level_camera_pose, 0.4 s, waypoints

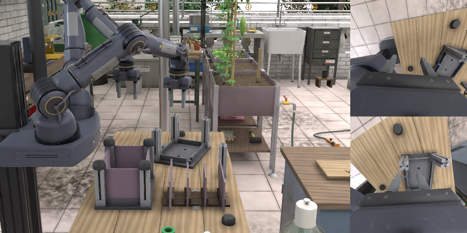R 10 482 1754, 0 100 0, 93 0 -35, 44. L -213 466 1842, 0 100 0, 97 0 -26, 66. Base. Camera 673, 0 29 96, 100 0 0
R503621688500600500593500465044 L447617711500600500597500474066 B500500500

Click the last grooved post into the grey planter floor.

R517620661500600500597500474050 L447617710500600500597500474066
